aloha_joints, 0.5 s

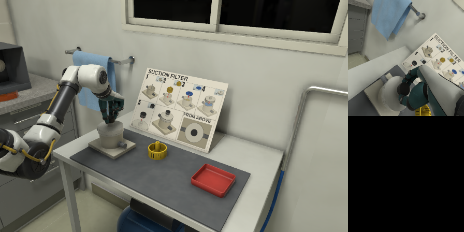R joints 29 1 94 -2 -87 3, 573 -241 144, 0 0 -100, 100 -6 0, 28, tips 15 25 124, 24 68 126, 6 67 125, -10 41 59, -21 40 53. Torso joints 456. Base. Camera -234 -650 568, 89 17 -42, 20 -98 4
[0.514, 0.011, 1.646, -0.030, -1.513, 0.051, 0.29, 0.015, 0.025, 0.124, 0.024, 0.068, 0.126, 0.006, 0.067, 0.125, -0.010, 0.041, 0.059, -0.021, 0.040, 0.053, 0.456, 0.000, 0.000, 0.000]

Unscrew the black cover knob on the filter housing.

[0.725, 0.247, 1.356, 0.799, -1.754, -0.939, 0.14, 0.015, 0.041, 0.120, 0.023, 0.057, 0.123, 0.006, 0.058, 0.122, -0.010, 0.041, 0.056, -0.021, 0.041, 0.052, 0.456, 0.000, 0.000, 0.000]
